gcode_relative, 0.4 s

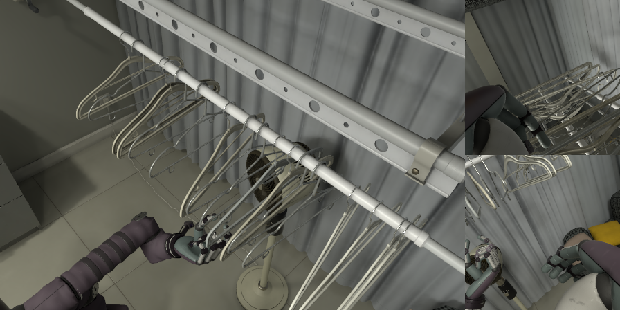R 341 -71 1151, -3 87 -50, 100 1 -5, 114, tips 15 -24 137, 21 109 141, 4 109 141, -13 110 136, -28 111 118. L 501 187 1195, 39 10 91, -74 62 25, 9, tips 15 -24 140, 15 -61 141, 7 -35 80, -9 -32 70, -22 -32 63. Camera 521 -338 1962, 1 70 -71, 100 2 3

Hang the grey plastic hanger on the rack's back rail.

T1 G91 G1 X0.4 Y-0.1 Z-0.1
T2 G91 G1 X26.6 Y-2.2 Z5.5 A-6.4 B-2.1 C-1.1 S8.9
